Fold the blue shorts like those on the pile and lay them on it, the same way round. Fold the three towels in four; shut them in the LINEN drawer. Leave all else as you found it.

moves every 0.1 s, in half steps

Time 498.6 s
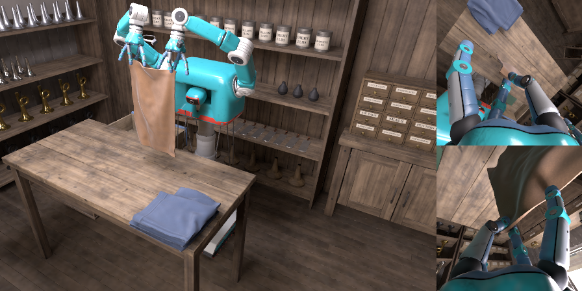C530 R406602617484595473451469418000t500492626i576500622m500505627r425500622e381588684 L455602588484595473451469419000t500505625i575500622m500497627r425500622e528583603

hold
hold
hold
L503496503
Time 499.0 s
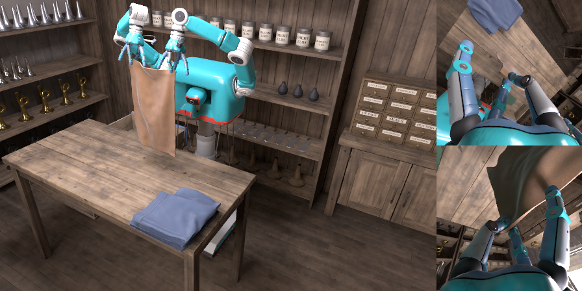C530 R406602617484595473451469418000t500492626i576500622m500505627r425500622e381588684 L455602587484595473451469419000t500505625i575500622m500497627r425500622e528583603

hold
hold
hold
hold
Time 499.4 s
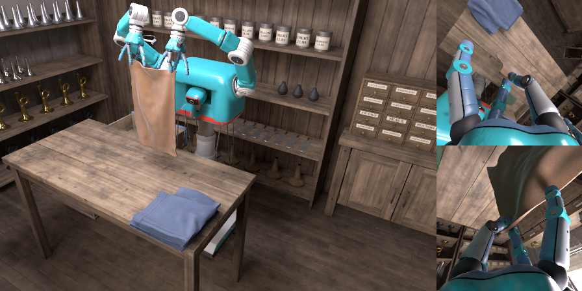C530 R406602617484595473451469418000t500492626i576500622m500505627r425500622e381588684 L455602588484595473451469419000t500505625i575500622m500497627r425500622e529583603

hold
hold
L501498501
hold
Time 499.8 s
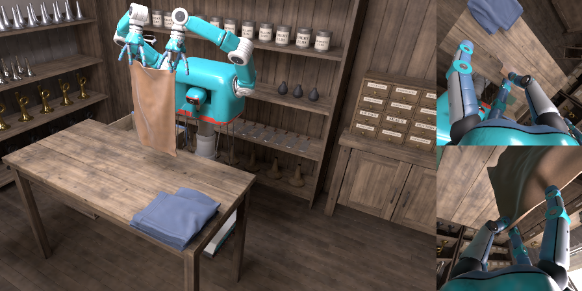C530 R406602617484595473451469418000t500492626i576500622m500505627r425500622e381588684 L455602587484595473451469419000t500505625i575500622m500497627r425500622e529583603

hold
hold
hold
hold
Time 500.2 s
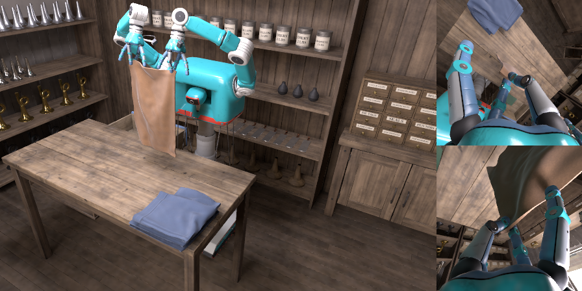C530 R406602617484595473451469418000t500492626i576500622m500505627r425500622e381588684 L455602587484595473451469419000t500505625i575500622m500497627r425500622e529583603

R500502497 L499500499
R497506491e503498500 L497506494
R493512484501500499500e506494503 L495512486501500499500
R489514480e506494500 L492516480
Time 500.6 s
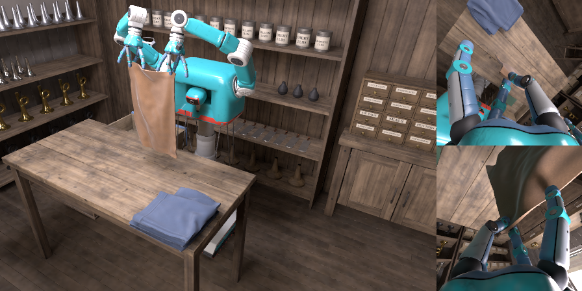C530 R405604614485595474451470418000t500492626i576500622m500505627r425500622e382588684 L455604585485595474451470418000t500505625i575500622m500497627r425500622e528585602

R488518476e506498497 L489520477
R485522473503498500500e506504489 L488524473501500499500
R485524470 L488524473
R484524468501500499500 L488524473503498500500
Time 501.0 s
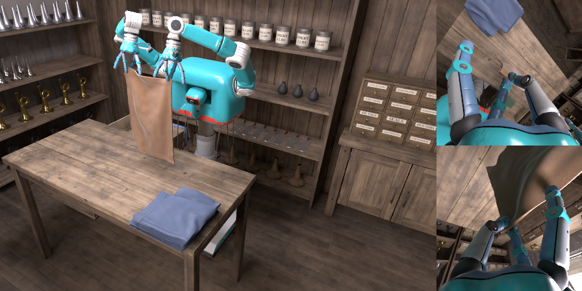C530 R402610607485596475452471417000t500492626i576500622m500505627r425500622e383588681 L452610579486596475451471418000t500505625i575500622m500497627r425500622e526587600

R485524470501500499500 L488524473
R487524471 L488524473501500499500
R487522471501500499500 L491524473501500499500
R485522470 L490524471501498499500
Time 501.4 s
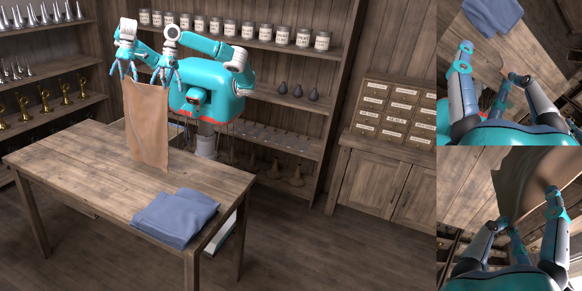C530 R399615600487596477451473417000t500492626i576500622m500505627r425500622e384592676 L449615572487596477452473417000t500505625i575500622m500497627r425500622e523591598

R485524470501498499500 L488524473
R485524470 L488524473501500499500
R487524471503500500500 L491524476503500500500
R488524473503500500500 L494530479504500499500
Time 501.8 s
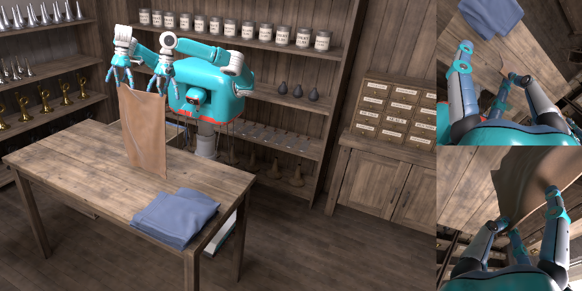C530 R395621593487597478452475416000t500492626i576500622m500505627r425500622e386596671 L446622566487597478452475416000t500505625i575500622m500497627r425500622e519595596

R491530478504500499500 L499532490504500496500
R495534489503498497500 L504534504504500496500
R504532507504500496500 L509530519506500497500
R515528525506500497500 L516526526507498496500
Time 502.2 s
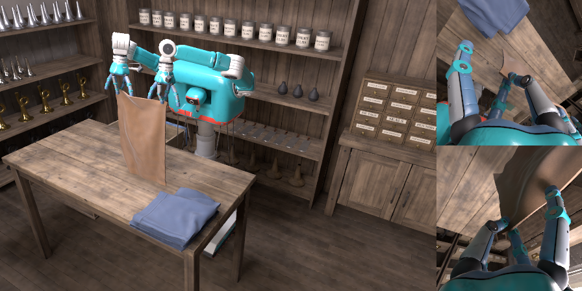C530 R395629592490598481452479415000t500492626i576500622m500505627r425500622e386601668 L447629567490598482452480415000t500505625i575500622m500497627r425500622e520598594

R519522532506500497500e478498518 L517522530507500496500
R519522535507500496500 L519522532506500497500
R519520535 L517522530506500497500
R520522533504500496500 L517524530506500497500
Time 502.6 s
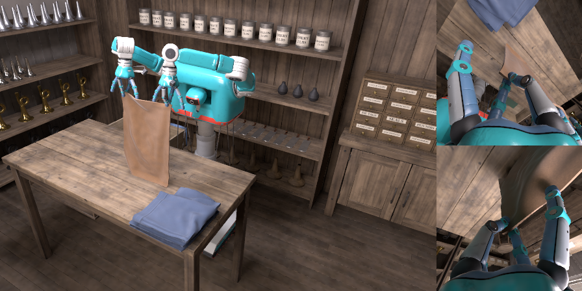C530 R399634599491598485452483414000t500492626i576500622m500504627r425500622e381601672 L451635574492599487451485414000t500505625i575500622m500497627r425500622e525599591

R520522533 L516526529
R519522532503500497500 L516524529501500499500
R519524532 L516524529501500499500
R517526533 L516524529
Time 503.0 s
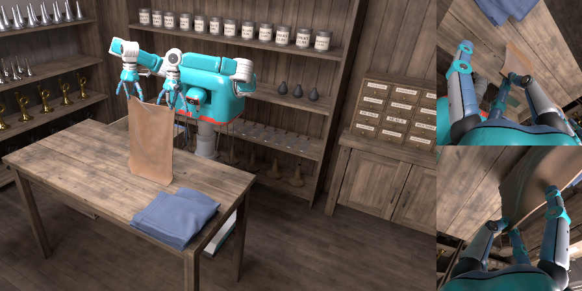C530 R403640606493599487451485414000t500492626i576500622m500504627r425500622e376602676 L455641580493599488451486414000t500505625i575500622m500497627r425500622e529601589

R517528533 L516526529503500500500
R517526530 L516526529
R519526529 L516526529501500499500
R517528530499500501500 L516526529
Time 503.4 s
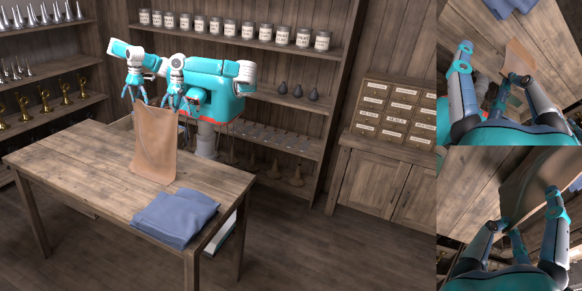C530 R407647612493599487451485414000t500492626i576500622m500504627r425500622e372604679 L458648586494599489451487414000t500505625i575500622m500497627r425500622e533602588

R516528532 L516526529501500499500
R516526532 L516526529
R519526529 L515526527
R517528530500500500500 L516526526e513498499
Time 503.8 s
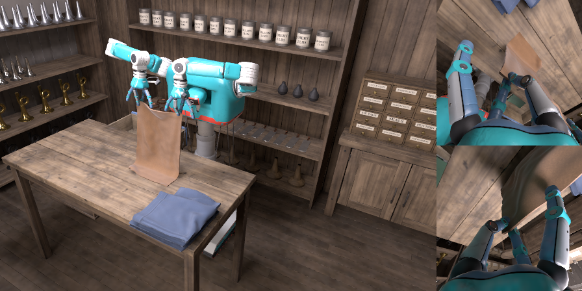C530 R410653618492599486452484414000t500492626i576500622m500504627r425500622e369605681 L461654591494599489451488414000t500505625i575500622m500497627r425500622e536604587

R517528530 L518526527501500499500e513498499
R517526530 L516524529e509504497
R517526530499500501500 L516526529
R517528530 L515526527
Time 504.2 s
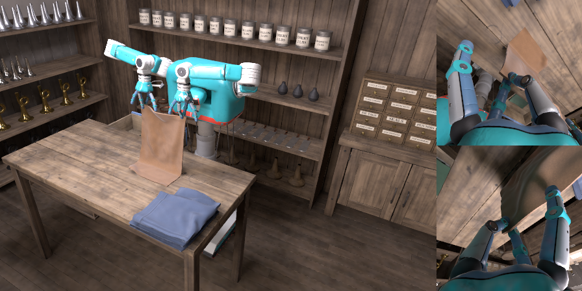C530 R413660624491598485452483414000t500492626i576500622m500505627r425500622e367606683 L464660597495599490451489413000t500505625i575500622m500497627r425500622e538604586

R517528530 L516526529
R517528530 L516526529
R517526530 L516526529503500500500
R517526530497500500500 L516526529
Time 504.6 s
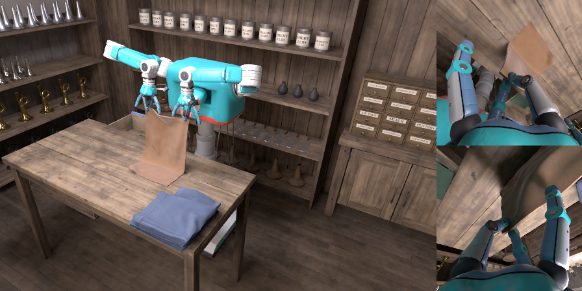C530 R417667630491598485452482414000t500492626i576500622m500505627r425500622e365608684 L468667603494599491451489413000t500505625i575500622m500497627r425500622e539605586

R517526530 L516526529
R516526532 L516526529
R517528530 L516526529501502499500
R517528530 L515526527
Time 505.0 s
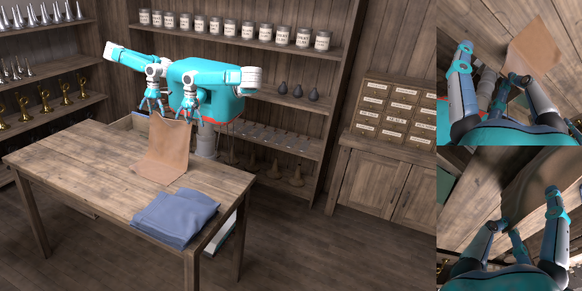C530 R420673637491598484452481415000t500492626i576500622m500505627r425500622e364610684 L471673609495600491451490414000t500505625i575500622m500497627r425500622e540607585

R517528530499500501500 L515526527501500499500
R517528530 L516526529
R517528530 L516526529
R517526530 L515526527
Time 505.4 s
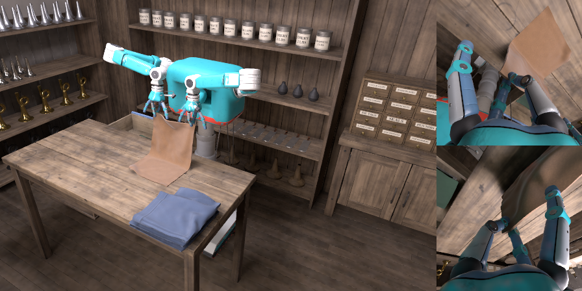C530 R424680643490598483452480415000t500492626i576500622m500505627r425500622e365612682 L474679614495600492451490413000t500505625i575500622m500497627r425500622e539609584

R515524527499500501500 L513524526
R513520523 L513520523501500499500
R512514519 L511514517
R507510513 L507508513
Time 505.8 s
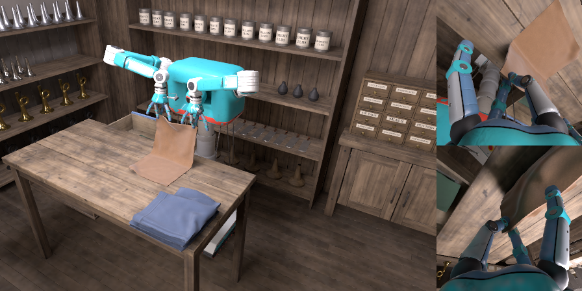C530 R426684647490598482452479415000t500492626i576500622m500505627r425500622e366613680 L477683618496600492451491413000t500505625i575500622m500497627r425500622e537611583

R504504507
hold
L501498501
hold
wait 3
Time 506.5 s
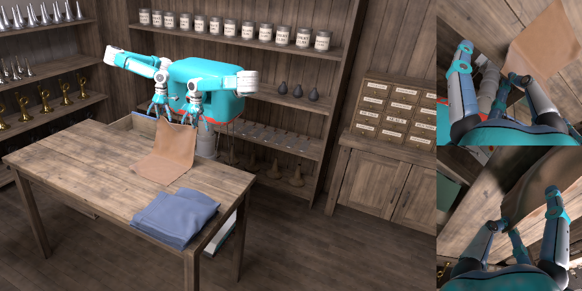C530 R426685647490598482452479415000t500492626i576500622m500505627r425500622e366614679 L477684619496600492451491413000t500505625i575500622m500497627r425500622e537611583

hold
hold
hold
B499500500
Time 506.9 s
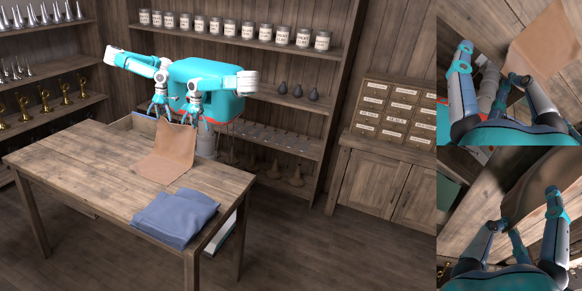C530 R426685647490598482452479415000t500492626i576500622m500505627r425500622e366614679 L477684619496600492451491413000t500505625i575500622m500497627r425500622e537611583

B490500500
B476500500
B465500500
B464500499
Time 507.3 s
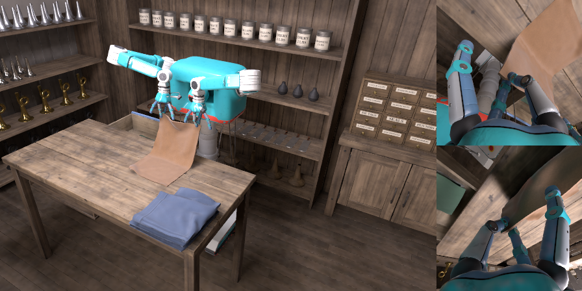C530 R431685655490598482452480415000t500492626i576500622m500505627r425500622e370614687 L481684627496600493451492413000t500505625i575500622m500497627r425500622e541611591

B472500499
hold
hold
hold
